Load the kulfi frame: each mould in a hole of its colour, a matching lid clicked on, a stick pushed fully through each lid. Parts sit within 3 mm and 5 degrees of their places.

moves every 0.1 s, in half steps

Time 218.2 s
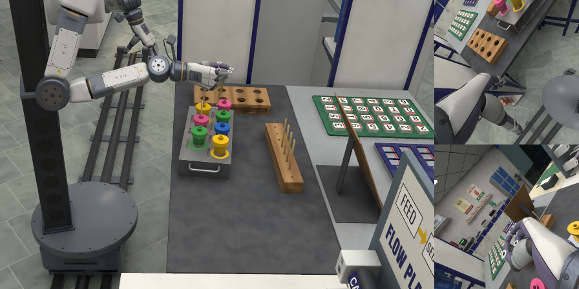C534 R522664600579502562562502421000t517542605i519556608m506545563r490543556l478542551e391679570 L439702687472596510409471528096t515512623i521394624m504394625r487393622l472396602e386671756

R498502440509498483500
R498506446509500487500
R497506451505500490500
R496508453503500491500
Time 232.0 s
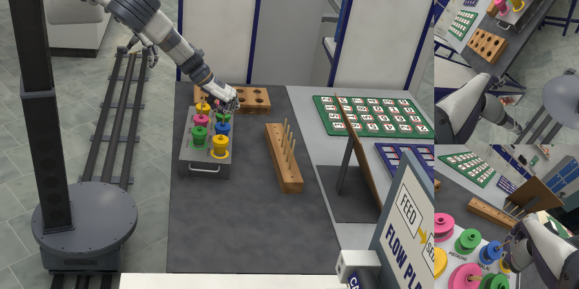C534 R521695578508600499599492489000t518539605i519554608m506545563r490543556l478542551e460595527 L439702687472596510409471528096t515512623i521394624m504394625r487393622l472396602e386671756

R499502496t503521485i505477483
R499500498t501508495i502491495
Rt500499500i500501500
Rt500497500i499503500
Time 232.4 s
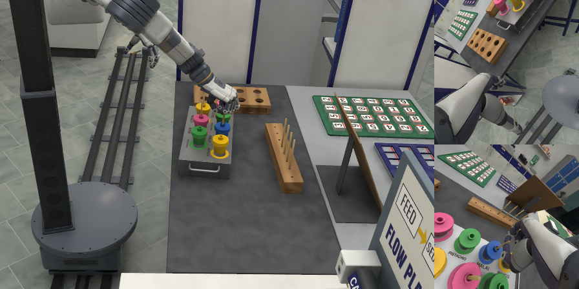C534 R521695577508600499599492488000t518539606i520554608m506545563r490543556l478542551e460595526 L439702687472596510409471528096t515512623i521394624m504394625r487393622l472396602e386671756

Rt500495500i499506500
Rt500492502i498508500m500499505r500498504l500498503
Rt500494501m500500506r500499504
Ri499503500m500500506r500498507l501498506
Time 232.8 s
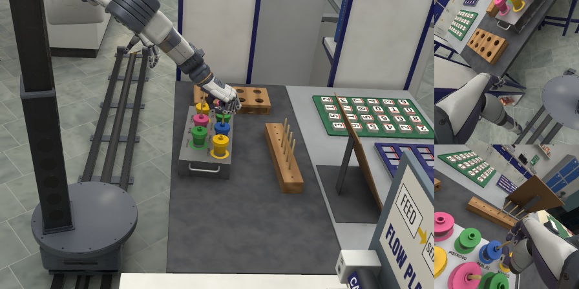C534 R521695578508600499599492489007t517531607i518562608m506544567r490541559l478540553e460595527 L439702687472596510409471528096t515512623i521394624m504394625r487393622l472396602e386671756

R500498500t500500499m500500506l501499503
R500484500m500499505r500500504e490496495
R502466499t500501500m500500502r500500502l500500502
R502450499m500500502r500500502e449518472
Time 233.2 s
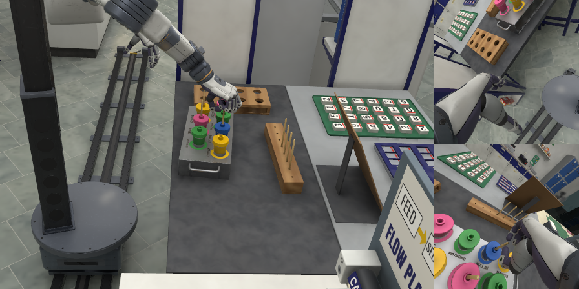C534 R521692578508600499599492489007t517531606i518563608m507544573r490541564l479540556e458594525 L439702687472596510409471528096t515512623i521394624m504394625r487393622l472396602e386671756

R501444504r500500502e423568459
R499440504r500500502l500500502e408614459
R498444501e423604473
R497452497e453562489
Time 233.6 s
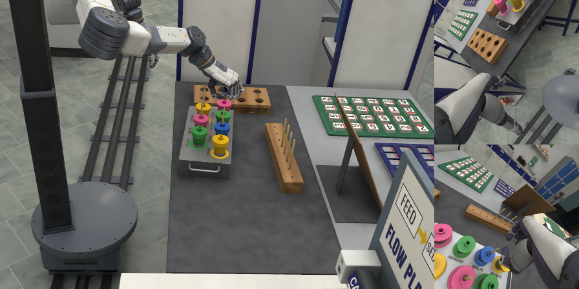C534 R521680578508600499599492488007t518532606i518563608m507544574r490541566l478539559e442611518 L439702687472596510409471528096t515512623i521394624m504394625r487393622l472396602e386671756

R499468498
hold
R502496501
hold
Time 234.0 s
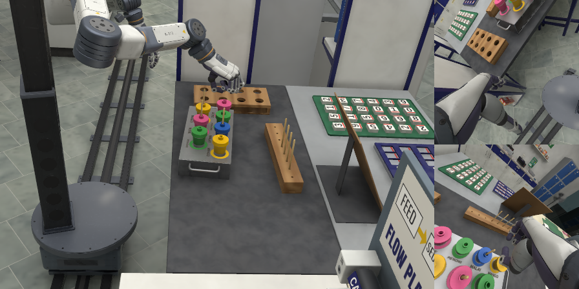C534 R521676578507600499599492489007t518532606i518563608m507544574r490541566l478539559e439614518 L439702687472596510409471528096t515512623i521394624m504394625r487393622l472396602e386672756

hold
hold
R503500497
R513498488499502498500
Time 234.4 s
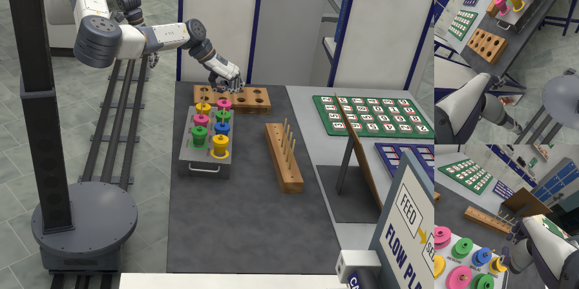C534 R521676577508600499599492488007t518532606i518563608m507544574r490541566l478539559e440614518 L439702687472596510409471528096t515512623i521394624m504394625r487393622l472396602e386672756

R523494474499504496500e490520501
R534492462496504495500e485532500
R542492452496506493500e487540504
R550492443494508494500e490548507
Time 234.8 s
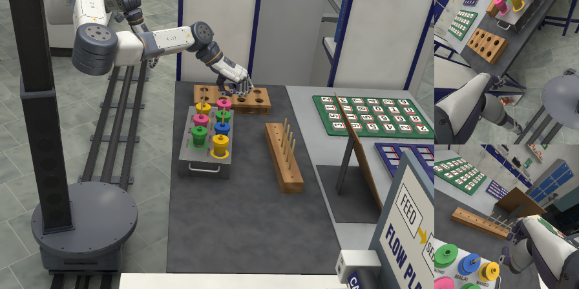C534 R528674569511599496598488485007t518532606i518563608m507544574r490541566l478539559e437619518 L439702687472596510409471528096t515512623i521394624m504394625r487393622l472396602e386671756

R554494437494508494500e491556511
R559496434496508495500e497566518
R558504436497506497500e503572524
R558510443498504499500e512574532
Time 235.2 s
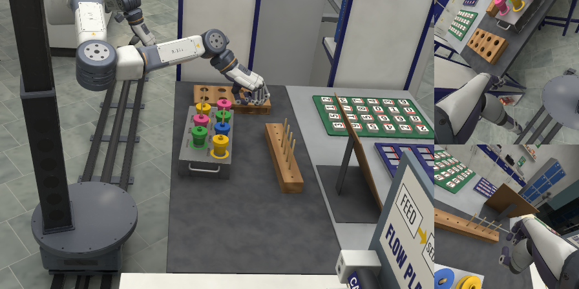C534 R540674556513599493597486481007t518532606i518563608m507544574r490541566l478539559e437631521 L439702687472596510409471528096t515512623i521394624m504394625r487393622l472396602e386671756

R559516453500502500500e520576540
R560522469501498502500e531574547
R559526486501496504500e540570555
R559526503503492503500e548562561
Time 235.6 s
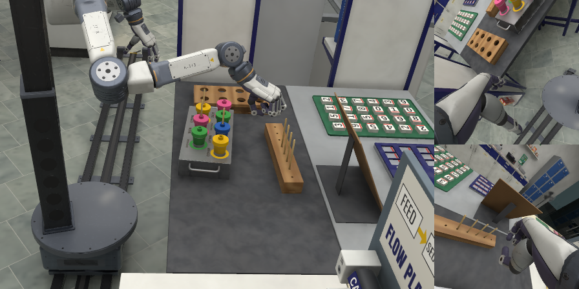C534 R551679551511599494598488482007t518532606i518563608m507544574r490541566l478539559e443645530 L439702687472596510409471528096t515512623i521394624m504394625r487393622l472396602e386671756

R560526519503488503500e553554563
R559524534503484503500e555544565
R556518546503482503500e557534564
R553512551503482503500e554524561
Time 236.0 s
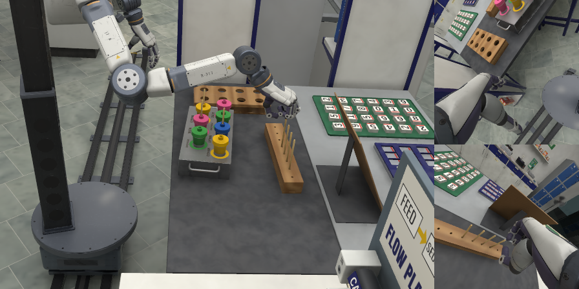C534 R563683558509600498599491493007t518532606i518563608m507544574r490541566l478539559e454654543 L439702687472596510409471528096t515512623i521394624m504394625r487393622l472396602e386671756

R547508551502482501500e550516556
R540504548502484501500e542508548
R531500541500486500500e533504538
R522498531500490500500e525502528
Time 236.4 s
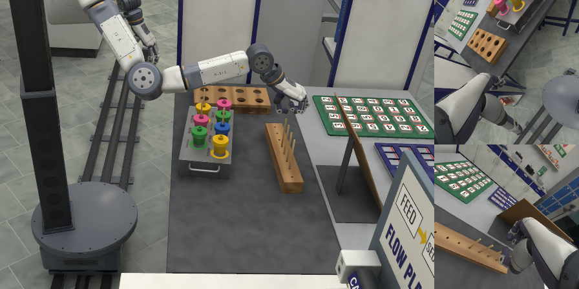C534 R571684567508600500600492504007t518532606i518563608m507544574r490541566l478539559e463656553 L439702687472596510409471528096t515512623i521394624m504394625r487393622l472396602e386671756

R512498517
R505500509
hold
hold
R499500498
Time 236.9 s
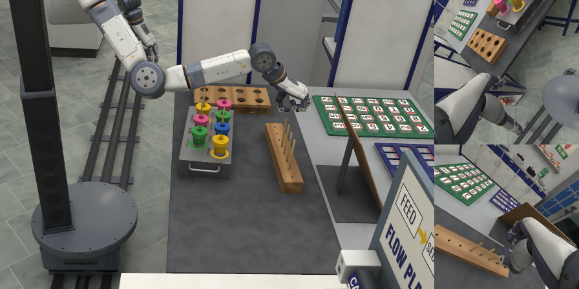C534 R572684569508600500600492505007t518532606i518563608m507544574r490541566l478539559e465657555 L439702687472596510409471528096t515512623i521394624m504394625r487393622l472396602e386671756

hold
hold
R500490500
R500484500
R500508500
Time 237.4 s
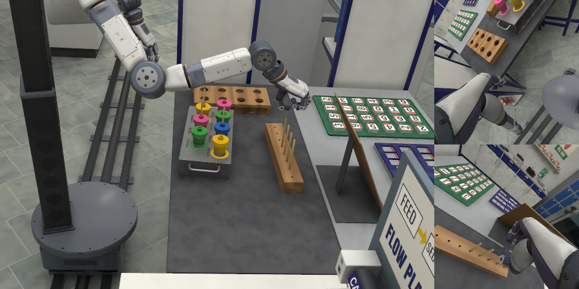C534 R572682569508600500600492505007t518532606i518563608m507544574r490541566l478539559e465656555 L439702687472596510409471528096t515512623i521394624m504394625r487393622l472396602e386671756

R498540499500498500500
R498552499
R498538499
R498520501
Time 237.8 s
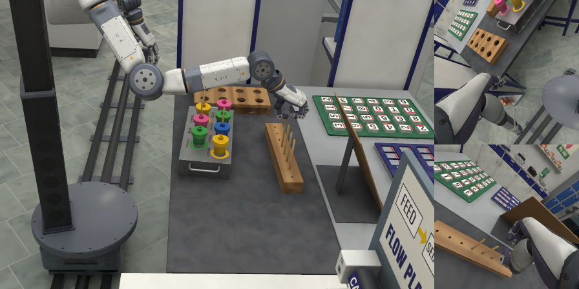C534 R571690569508600500600492506007t518532606i518563608m507544574r490541566l478539559e463658556 L439702687472596510409471528096t515512623i521394624m504394625r487393622l472396602e386671756

hold
hold
hold
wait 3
R504508505
